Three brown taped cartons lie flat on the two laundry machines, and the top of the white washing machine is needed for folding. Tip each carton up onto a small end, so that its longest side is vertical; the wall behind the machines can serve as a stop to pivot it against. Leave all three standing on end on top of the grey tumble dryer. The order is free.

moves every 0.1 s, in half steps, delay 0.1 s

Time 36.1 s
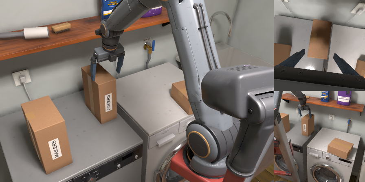C535 R465658509484596523583500556128e527532419

R576488552501504503500
R585496557
R590500560502504501500
R590502560
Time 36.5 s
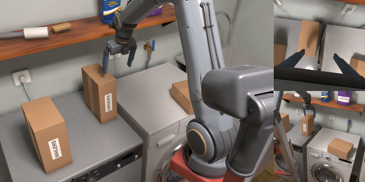C535 R480654518483596524584501554128e534532421

R591504559500504500500
R590506560500504500500
R586514558502504501500
R585524557502504501500
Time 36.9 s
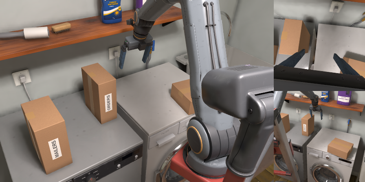C535 R499655531483595524585502552128e540534427

R584534554502504501500
R583538556
R583538556502504501500
R583540556
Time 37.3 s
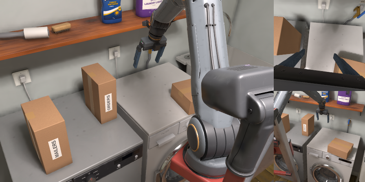C535 R518661544482595525586503550128e546539437

R584540554502504501500
R584538554
R583538556502504501500
R583540556
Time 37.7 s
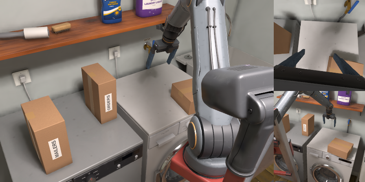C535 R536670556481595526588504548128e553547447

R583540556502504501500
R583540556502504501500
R581538555502504501500
R581538555
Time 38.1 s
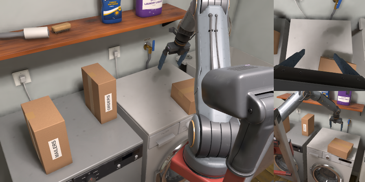C535 R553678568481594527589505546128e562558458

R578540553503504499500
R572542547
R554544535502502501500
R534544522502502501500
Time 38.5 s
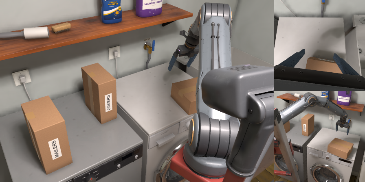C535 R570687579481594528590505544128e570572466

R514538511
R504526505
R500516500
hold
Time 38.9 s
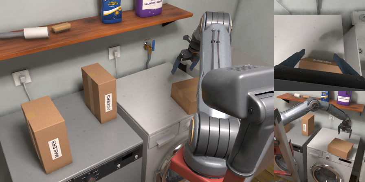C535 R575695583481594528590505544128e573580470

hold
hold
R500512500
R503528499
R504548500
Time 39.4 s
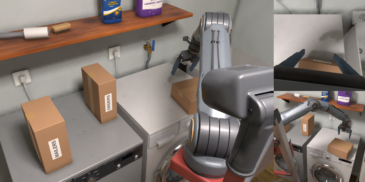C535 R575697583481594529590505544128e573581470

R506558499
R507556497
R510546492
R511528483
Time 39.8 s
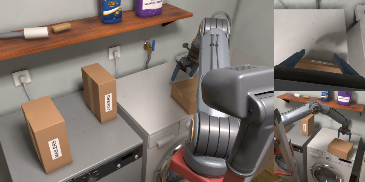C535 R576708582481594528590505543128e574587473

R514512475
R517498470
R517496470
R515494474
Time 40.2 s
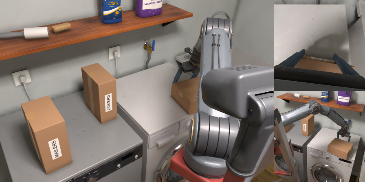C535 R579712578481594529590505543128e576585472

R511498479
R508500488
R503500495
hold
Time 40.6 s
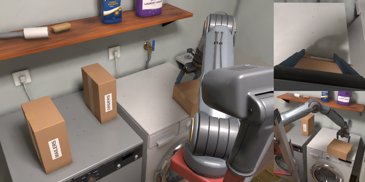C535 R581711574481594529590505544128e577582470

hold
hold
R498492503
R497478508499502502500
R496454509498502506500
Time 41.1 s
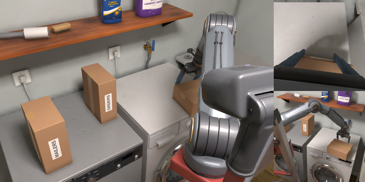C535 R581710574481594528590505543128e577582470

R498436506498502511500
R512426493496504517500
R526426479495508526500
R542440461494508532500
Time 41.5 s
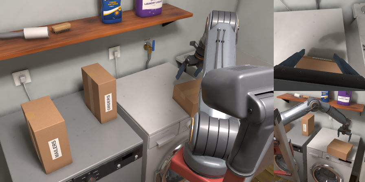C535 R581698575475593527590512541128e579577467

R550458452493508533500
R559470445494508534500
R562474445494508534500
R563478443493510536500
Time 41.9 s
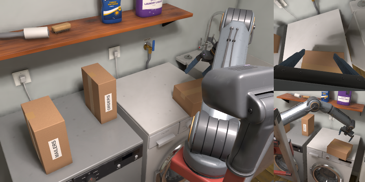C535 R592688565455585526587536534128e591574462

R563480443492510535500
R564482441492508535500
R562484440493508536500
R562486440493508536500
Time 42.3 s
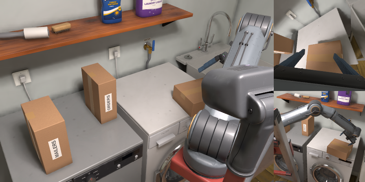C535 R606683553436572525577559526128e605578457

R564486441493510536500
R563490443492510535500
R562496440493508536500
R560508444493508536500
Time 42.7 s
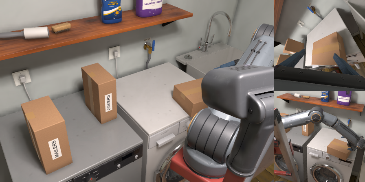C535 R620680540421555527560578517128e619586451

R553524451494508534500
R541544462494510534500
R529564474493510536500
R516578482493508536500
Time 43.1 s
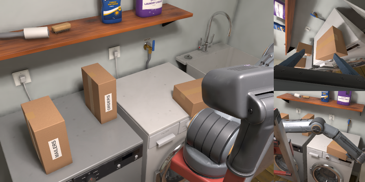C535 R632685530411534531538592510128e631603447

R509586489494508534500
R503584495493510533500
R501580498494510532500
R496566502496508524500
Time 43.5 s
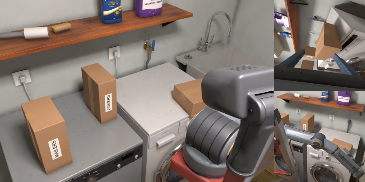C535 R635703527407512535514599503128e636634445

R491556503496506517500
R490536505499504509500
R492522505
R495510504
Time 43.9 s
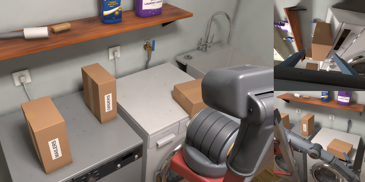C535 R633714527408500539500600500128e632657441

hold
hold
hold
R496500507
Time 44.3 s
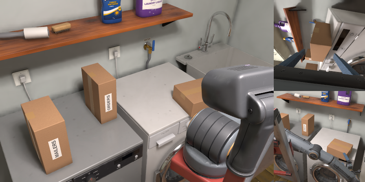C535 R633716528408500539500600500128e631659441

R490500512
R480500520
R474500526
R470500531
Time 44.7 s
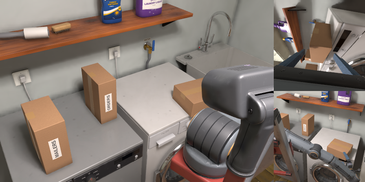C535 R630716531408500539500600500128e630659443

R472500532
R472500529
R473500528499500502466
R480498523
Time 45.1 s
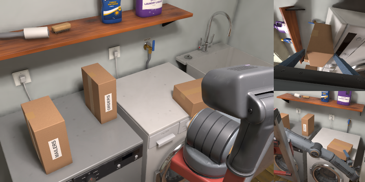C535 R623716538408500539500600500128e627659446

R486500515500502500500
R495498508
hold
hold
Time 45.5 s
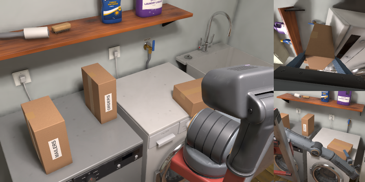C535 R621716541408500540500600500099e625658448

hold
R500498500500500500494
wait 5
R500496500
hold
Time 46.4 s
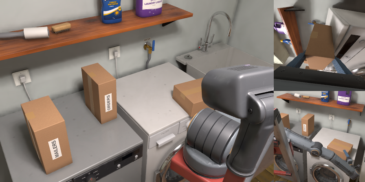C535 R621716541408500540500600500099e625658448

hold
hold
R498492499502500497500
R495482497504500491500
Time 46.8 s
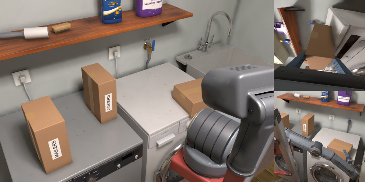C535 R621716541408500540500600500099e625658448

R491468496508500484500
R485458493511500476500
R479448491514498471500
R474442488513498468500
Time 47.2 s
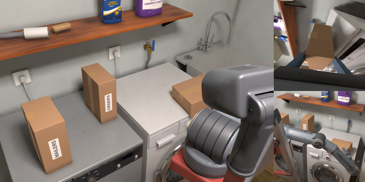C535 R618708540409511541515599506099e628636452

R469442485515498467500
R466444483516496468500
R458444477515492469500
R448444474515486474500
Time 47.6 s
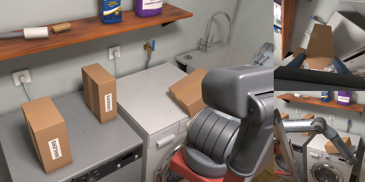C535 R612697536414529543539590517099e626603452

R436440466513476480500
R429438463511468486500
R425442461512466489500
R420448458514466490500
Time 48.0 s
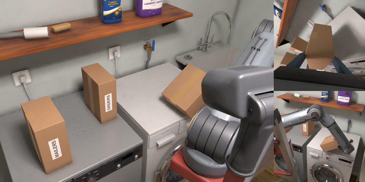C535 R598685529414542530550580533099e616580451

R418460457514468493500
R415468455514466493500
R413476453514466493500
R414478452515466495500
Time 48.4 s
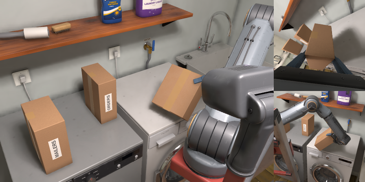C535 R580678519414549512547570553099e605567450

R411480450517466496500
R412480452517468496500
R410482451517468496500
R409484453517466496500
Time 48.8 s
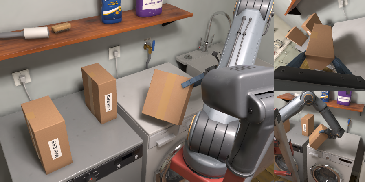C535 R561675508416555497536559572099e593557448

R409486453516466498500
R410486456516466501500
R410486456516466501500
R410488458518468502500
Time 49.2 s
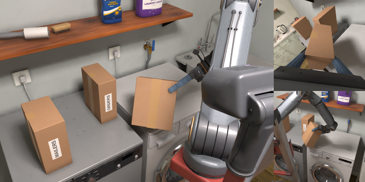C535 R541672498421560483518547586099e579549446

R409490460518468502500
R411492464517468504500
R409492467516466505500
R413494470517468506500
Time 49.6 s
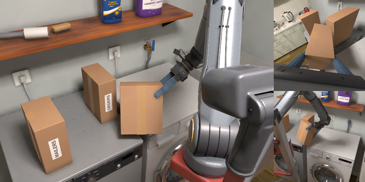C535 R522671489428564473496534594099e566544443

R413494472517468506500
R415494473516468508500
R414498478515466510500
R412498481517466511500
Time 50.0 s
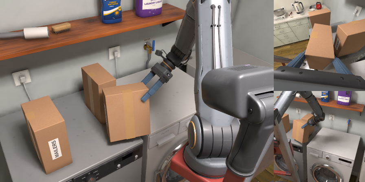C535 R503671483434566465471521593099e555542441

R413500484517468511500
R414502482516472513500
R421512482514478511500
R436520485512486510500
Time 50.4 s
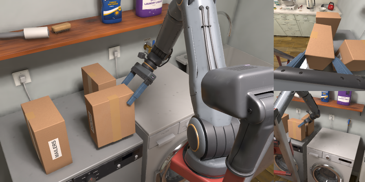C535 R484672479439567459449506586099e544543442

R460528491506492509500
R485532497
R497530501
R500524500
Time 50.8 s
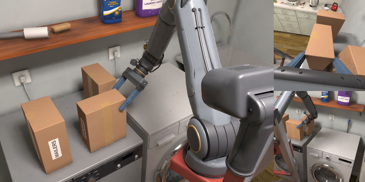C535 R477679477439567459444500583099e538546444

R502516501
R502512501
hold
hold
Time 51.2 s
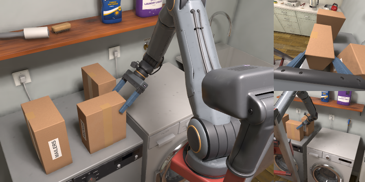C535 R477681477438566458444500583099e537549447

R502512501
hold
R500514500500500500529
R500506500
R498500499
R500498500
hold
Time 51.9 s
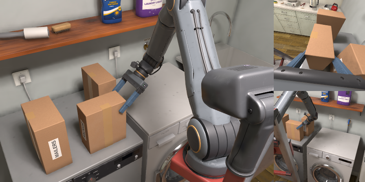C535 R477681477438566458444500583105e537549447

hold
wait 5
R498500499
hold
hold
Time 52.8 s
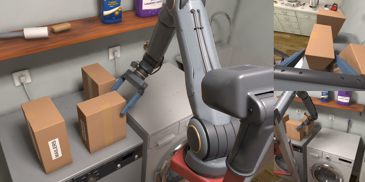C535 R477681477438566458444500583128e537549447

hold
R505488503
R510474507
R517458511
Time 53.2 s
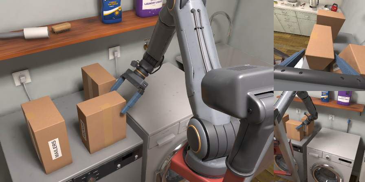C535 R477679478438566458444500583128e538548446

R520446513
R523438515
R525436514
R527436506
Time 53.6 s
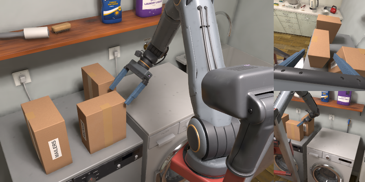C535 R482667481438566459445500583128e541543441

R529436495
R531438477
R532442461
R531454460
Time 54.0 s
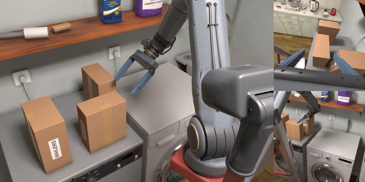C535 R488654478438566459445500583128e546536433

R522468469
R511484483
hold
hold
